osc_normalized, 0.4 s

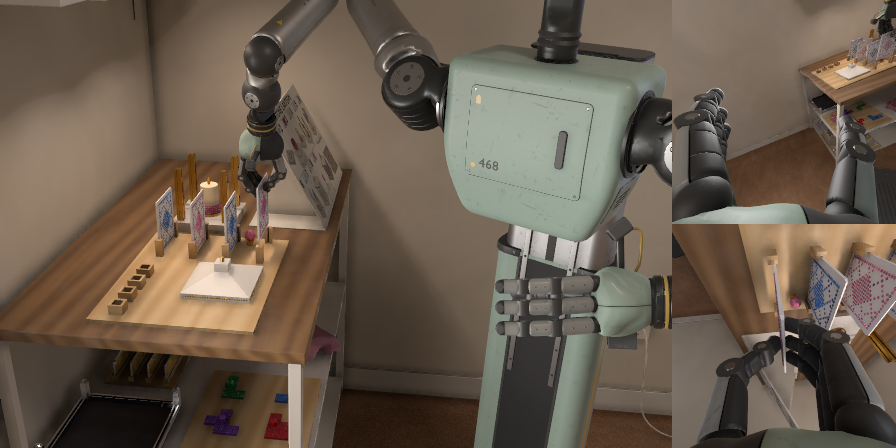R 119 -586 992, -23 -24 -94, 55 -83 8, 0, tips 0 -11 145, 23 7 146, 0 7 146, -23 6 147. L 441 143 1118, 34 -92 -17, -90 -27 -35, 126, tips 0 76 145, 23 -74 147, 0 -74 147, -23 -74 147. Base. Camera 1161 422 1536, -73 -56 -40, -62 79 2

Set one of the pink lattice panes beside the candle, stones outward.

[-0.043, -0.353, 0.414, 0.190, 0.044, -0.026, 1.00, 0.000, 0.000, 0.000, 0.000, 0.000, 0.000, 0.000, 0.000, 0.000, 0.000, 0.000, 0.000, -0.002, 0.003, 0.000, 0.000, 0.000, 0.000, -1.00, 0.000, 0.000, 0.000, 0.000, 0.000, 0.000, 0.000, 0.000, 0.000, 0.000, 0.000, 0.000, 0.000, 0.000, 0.000]
